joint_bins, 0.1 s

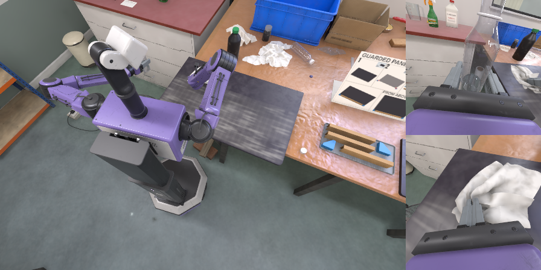R joints 120 8 30 106 11 37 123, 588 -43 854, 70 28 -65, 37 -93 0, 3. L joints 85 85 69 124 -49 30 114, 566 283 963, 94 -31 -14, -31 -95 0, 50. Torso joints 720. Base. Camera -270 -372 1823, 42 15 -90, 27 -96 -4

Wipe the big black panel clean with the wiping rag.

123 118 132 116 133 124 125 0 128 128 128 128 129 128 127 119 128 128 128 128
